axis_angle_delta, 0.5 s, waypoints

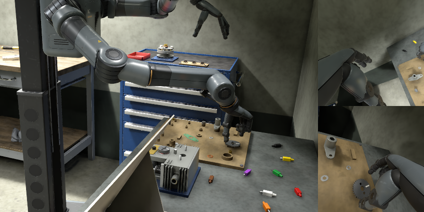R 712 -261 42, 2 1 -100, 81 59 2, 43, tips 17 5 124, 27 87 125, 6 44 75, -13 40 67. L 606 -12 363, 0 0 -100, -100 0 0, 96, tips 17 13 122, 29 -106 123, 6 -107 125, -18 -107 121. Base. Camera 523 -1417 522, -7 95 -32, 99 9 4

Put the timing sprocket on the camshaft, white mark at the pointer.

right position: -0.1 0.0 -2.6; rotation: 0.83 0.56 -0.01 0.4; gripper: 4.4; thumb: 0.0 0.0 0.0; index: 0.0 -0.2 0.0; middle: 0.0 0.0 0.1; ring: 0.0 0.0 0.1
left position: 0.0 0.0 0.0
base: 0.0 0.0 0.0
